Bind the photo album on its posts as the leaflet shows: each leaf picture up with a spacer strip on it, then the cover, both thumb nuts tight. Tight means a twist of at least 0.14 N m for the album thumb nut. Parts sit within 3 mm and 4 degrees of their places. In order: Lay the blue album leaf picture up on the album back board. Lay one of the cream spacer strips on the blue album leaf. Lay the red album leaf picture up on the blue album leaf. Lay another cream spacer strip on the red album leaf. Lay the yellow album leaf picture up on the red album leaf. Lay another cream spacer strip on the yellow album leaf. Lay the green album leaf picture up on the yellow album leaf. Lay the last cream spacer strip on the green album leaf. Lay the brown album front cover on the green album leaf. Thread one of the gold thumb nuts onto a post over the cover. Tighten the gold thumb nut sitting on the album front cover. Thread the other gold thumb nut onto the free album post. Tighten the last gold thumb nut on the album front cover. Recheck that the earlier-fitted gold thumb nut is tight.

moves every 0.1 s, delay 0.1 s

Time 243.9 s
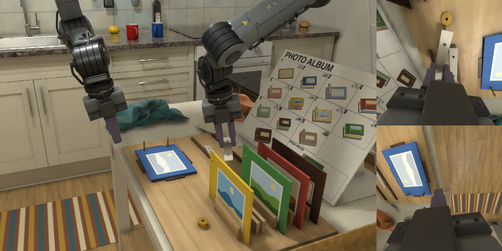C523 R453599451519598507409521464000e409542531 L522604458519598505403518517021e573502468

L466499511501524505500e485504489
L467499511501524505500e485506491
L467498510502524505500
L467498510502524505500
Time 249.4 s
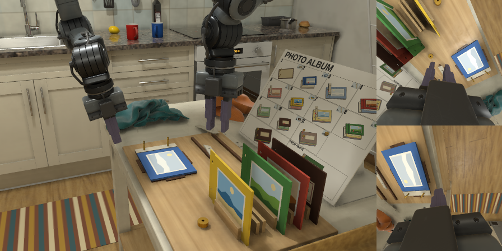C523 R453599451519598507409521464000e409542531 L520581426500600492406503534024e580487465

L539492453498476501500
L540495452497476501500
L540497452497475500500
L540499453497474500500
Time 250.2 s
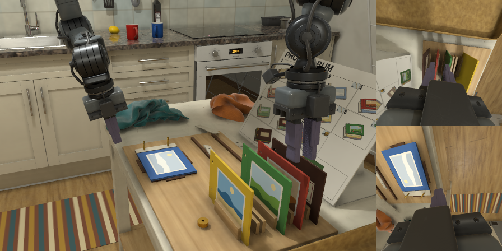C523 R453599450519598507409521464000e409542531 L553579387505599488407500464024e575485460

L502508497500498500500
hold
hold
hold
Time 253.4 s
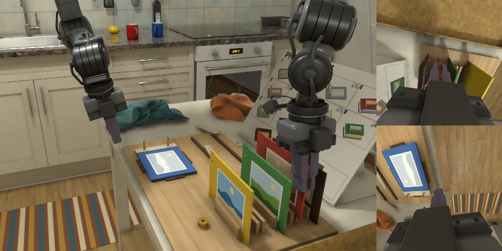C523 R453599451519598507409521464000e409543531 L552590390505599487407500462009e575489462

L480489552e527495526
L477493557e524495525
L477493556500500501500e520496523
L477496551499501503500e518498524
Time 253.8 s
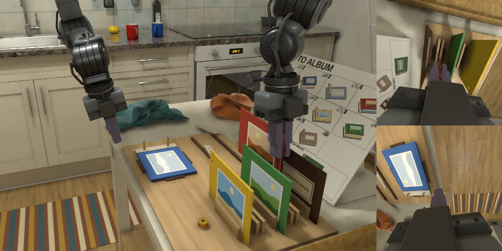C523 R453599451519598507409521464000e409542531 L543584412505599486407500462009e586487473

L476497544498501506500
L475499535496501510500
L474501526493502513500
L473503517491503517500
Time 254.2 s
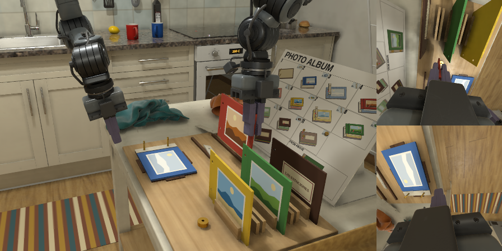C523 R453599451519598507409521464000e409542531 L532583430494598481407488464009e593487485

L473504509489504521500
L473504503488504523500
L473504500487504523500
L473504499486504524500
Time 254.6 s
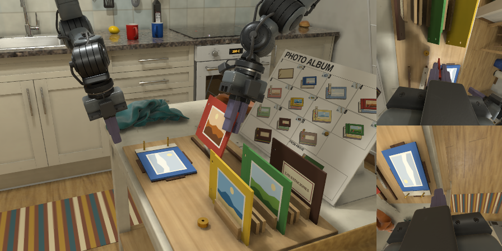C523 R453599451519598507409521464000e409542531 L520585434464587467415455473009e598487498

L474503500486504524500
L475502501486503523500
L475502501486503524500e492521503
L475503501486504524500
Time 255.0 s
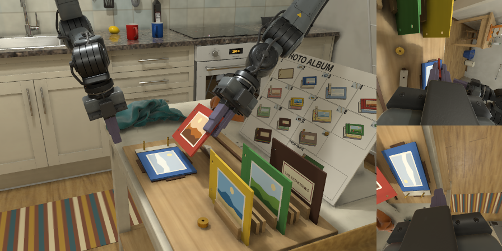C523 R453599451519598507409521464000e409542531 L508586434436561454435424489009e596494502

L476502501486504523500
L475501503486503523500
L476502503487503523500
L480505503489503520500
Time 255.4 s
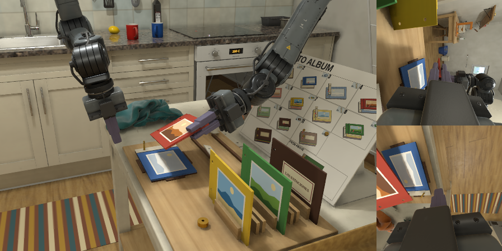C523 R453599451519598507409521464000e409542531 L497586435417524449466407510009e587509502

L485508503491502515500
L492513502495501509500
L497516501498501504500
L499513500
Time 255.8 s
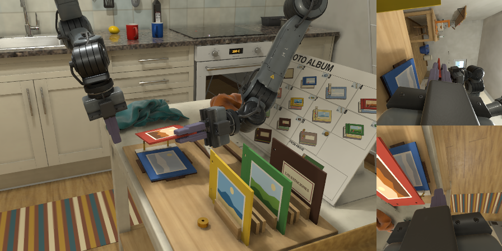C523 R452599451519598507409521464000e409542531 L492591436413502451485403522009e576521503

L500508499
L500504500
hold
hold
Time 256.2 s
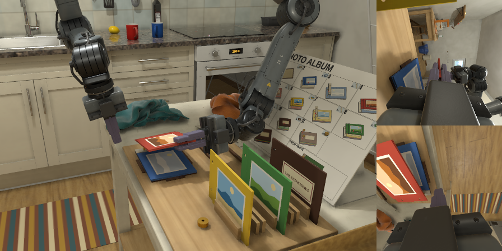C523 R453599451519598507409521464000e409542531 L491594436413502451486404522009e575523503

hold
L500503500
L500505500500499500500
L499506500
L499506500
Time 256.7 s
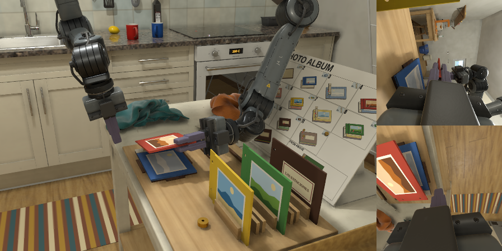C523 R453599451519598507409521464000e409542531 L491595436413502450485404522009e574523503

L500505500
hold
L500501500
L500501500
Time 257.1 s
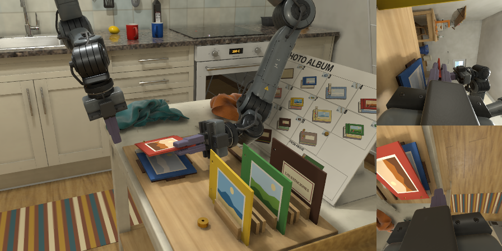C523 R453599451519598507409521464000e409542531 L491597436413502450485404522009e572525504

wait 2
L500500500500500500540
L500500500500500500540
L500500500500500500540
L500500500500500500540
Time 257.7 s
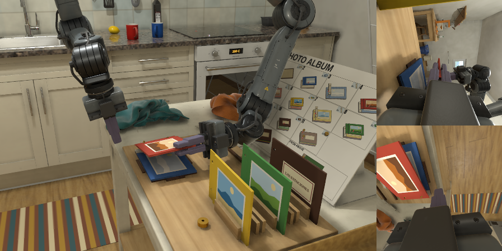C523 R453599451519598507409521464000e409542531 L491598436413502450485404522009e572525503

L500500500500500500540
L500500500500500500540
L500499500500500500540
L500499500500500500527
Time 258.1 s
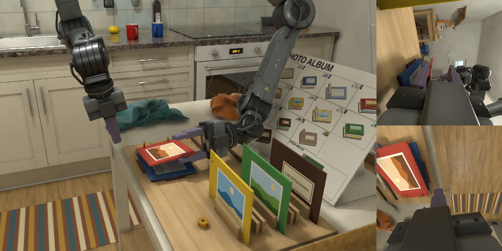C523 R453599451519598507409521464000e409542531 L491598436413502450485404522049e572525503

hold
hold
hold
hold
hold
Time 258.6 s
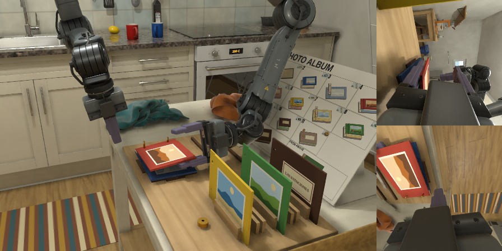C523 R453599451519598507409521464000e409542531 L491597436413502450485404522074e572525503

hold
L501500497
L503500494
L505500488
L506499484
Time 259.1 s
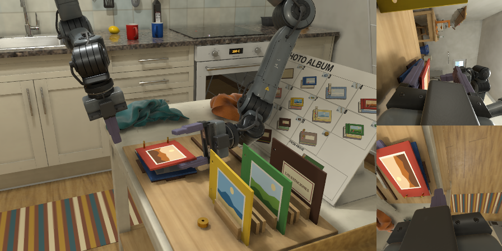C523 R453599451519598507409521464000e409542531 L492597434413502450485404522074e572525502

L506496481
L507493482e502495490
L509487488502500496500e516483489
L510483497505501492460
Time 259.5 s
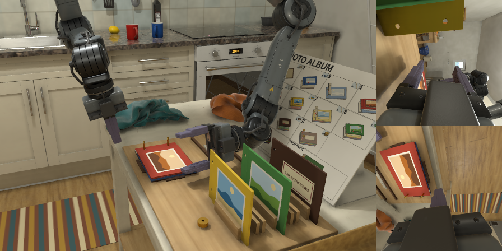C523 R453599451519598507409521464000e409542531 L495596427413502450485404522074e572524500

L513487508509501486460
L514494518512501480460
L515499522513501477500
L515503522513502477500
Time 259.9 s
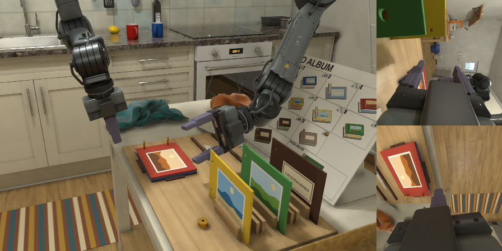C523 R453599451519598507409521464000e409542531 L501590431417531453461408508068e590503498

L515506522513502478471
L516510523513502478500
L517513523513502477500
L517516522513501477500
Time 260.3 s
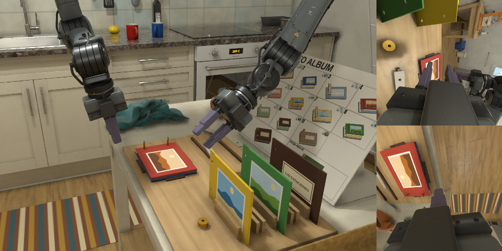C523 R453599451519598507409521464000e409542531 L508594441433565465432427493034e596493499

L518517522513501478500
L517516522513501478500e497497486
L516514519511501480500e494500483
L514512515510501483500
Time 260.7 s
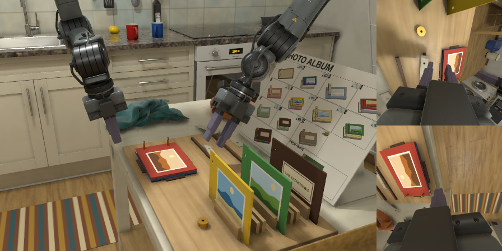C523 R453599451519598507409521464000e409542531 L516601451459589480412456482031e595491494

L509509512507501488500
L505505507504500493500
L501503504503500497500
hold
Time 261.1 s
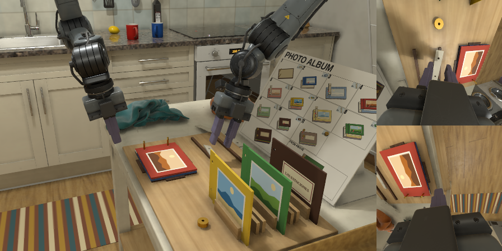C523 R453599451519598507409521464000e409542531 L520604456473596489406471480031e593492491

hold
hold
L500501499500500500497
L500502499
L499504499
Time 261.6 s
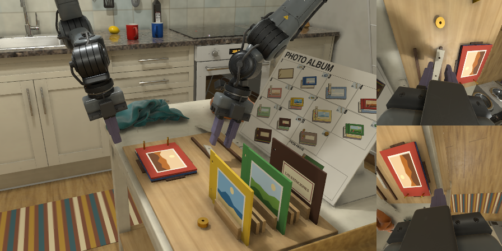C523 R453599451519598507409521464000e409542531 L519604455474596490406472480031e593493490

L498507498
L498508497
L498508497
L499508498
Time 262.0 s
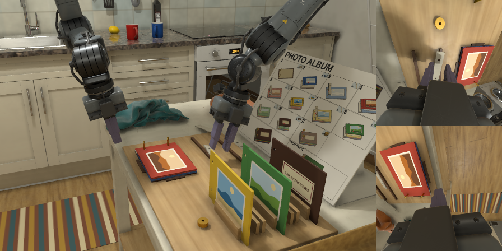C523 R453599451519598507409521464000e409542531 L519607454474596490406472480028e591495489

L498508498
L497510498
L497511498
L498509499
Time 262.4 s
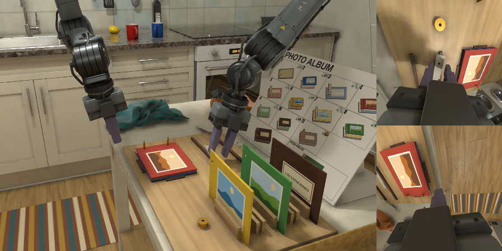C523 R453599451519598507409521464000e409542531 L518611453474596490406472480028e589498488

L498506500
hold
L500501500
L501500500500500500472
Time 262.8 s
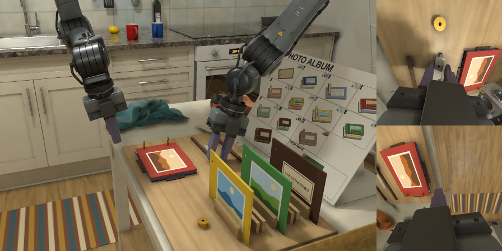C523 R453599451519598507409521464000e409542531 L517614453474596490406472480028e588499487

hold
L500500500
hold
hold
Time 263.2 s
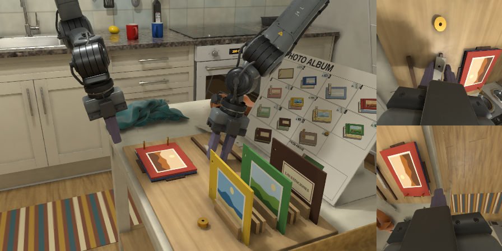C523 R453599451519598507409521464000e409542531 L517614453473596490406472480022e588499487

hold
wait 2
L497489501499503499500
L492478503499508498500
L483476505499515497500
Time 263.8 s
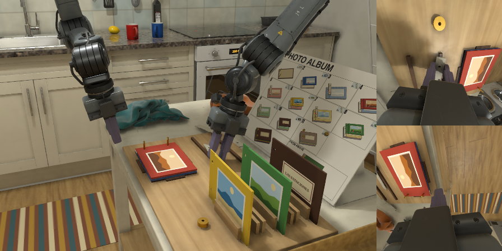C523 R453599451519598507409521464000e409542531 L516610454474596490405473483021e589497487

L473481507499520496500e489499478
L468489508499524494500
L468495508498525494500
L469498509498526494500
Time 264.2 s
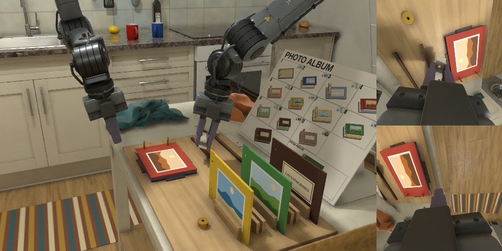C523 R453599451519598507409521464000e409543531 L505603456479598495403479515021e582499477

L469499510499526494500
L469499508499525495500
L469499508498525495500e463508472
L469499509498526494500e459506471
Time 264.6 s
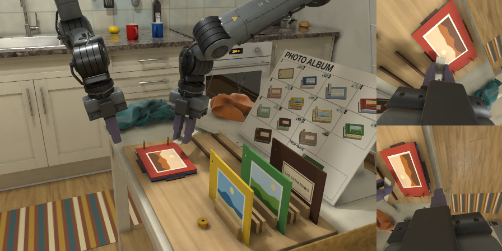C523 R452599451519598507409520464000e409542531 L493603460485599500413487547021e572503468

L469498508498526494500
L469498508499525494500
L470499508499525494500
L472500507498523495500
